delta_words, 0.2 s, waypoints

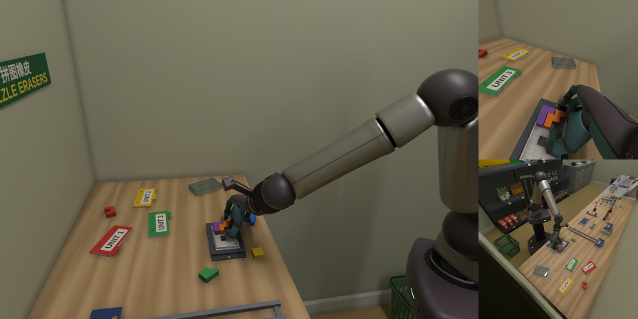R -18 498 668, -42 91 -2, -15 -4 99, 31, tips 16 15 108, 16 78 108, 6 43 74, -10 40 63, -21 39 59. Base. Camera 512, 2 41 91, 100 -4 0

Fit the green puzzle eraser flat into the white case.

R up 14 near 1 close 1t499500500i500500500m500500499r500500501l500500501 B500500500
